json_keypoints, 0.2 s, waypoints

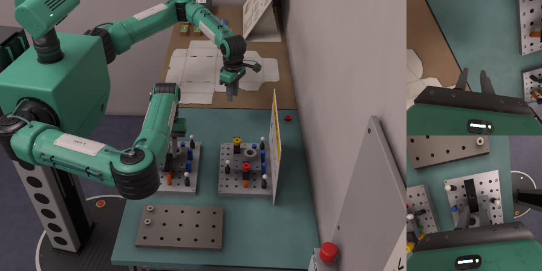R 421 -33 959, 4 -24 -97, -98 -17 0, 21. L 564 306 975, 0 0 -100, -34 -94 0, 29. Camera 790 -939 1886, -20 72 -66, 97 24 -3
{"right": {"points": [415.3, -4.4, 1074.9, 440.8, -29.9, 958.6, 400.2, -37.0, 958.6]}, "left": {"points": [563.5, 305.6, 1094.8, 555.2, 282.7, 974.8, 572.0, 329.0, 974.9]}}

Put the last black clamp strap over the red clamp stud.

{"right": {"points": [416.1, -4.6, 1071.4, 431.6, -32.1, 955.2, 411.5, -35.6, 955.2]}, "left": {"points": [563.6, 305.4, 1094.8, 555.3, 282.5, 974.8, 572.1, 328.8, 974.9]}}
